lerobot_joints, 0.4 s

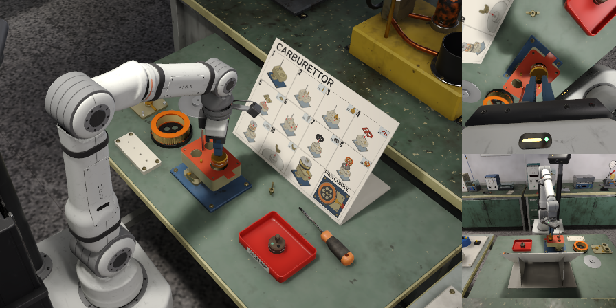R joints -10 -2 121 0 62 53, 418 66 153, -1 0 -100, -67 -74 1, 11. Torso joints 352. Base. Camera -184 -829 1292, 40 55 -73, 81 -58 0
{"j1.pos": -10.5, "j2.pos": -1.8, "j3.pos": 120.9, "j4.pos": -0.1, "j5.pos": 61.6, "j6.pos": 52.8, "grip.pos": 10, "t1.pos": 351.8, "forward.pos": 0.0, "left.pos": 0.0, "turn_left.pos": 0.0}

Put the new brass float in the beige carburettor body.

{"j1.pos": -10.8, "j2.pos": -0.9, "j3.pos": 122.5, "j4.pos": -0.2, "j5.pos": 59.1, "j6.pos": 53.1, "grip.pos": 0, "t1.pos": 351.8, "forward.pos": 0.1, "left.pos": 0.0, "turn_left.pos": 0.0}
